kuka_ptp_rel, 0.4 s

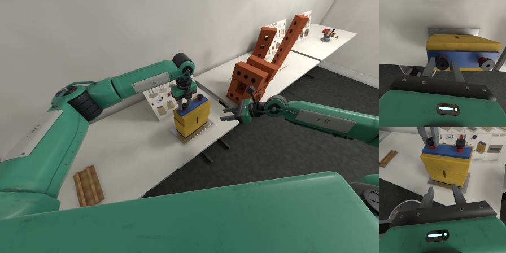R joints 61 77 -78 124 -83 28 -27, 519 -236 228, 41 70 -59, 87 -50 1, 47. L joints 81 10 -81 83 -100 96 97, 601 -48 235, 1 0 -100, 42 -91 0, 39. Torso joints 640. Base. Camera 129 -12 692, 59 -8 -80, -13 -99 0

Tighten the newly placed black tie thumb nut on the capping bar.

R: PTP_REL {A1 0.06, A2 0.03, A3 0.06, A4 0.00, A5 0.13, A6 0.09, A7 -0.04}
L: PTP_REL {A1 -0.78, A2 -0.23, A3 1.24, A4 -0.33, A5 -0.80, A6 1.07, A7 12.63}
L: GRIP(25.8)
SET_torso({t1 -0.9})
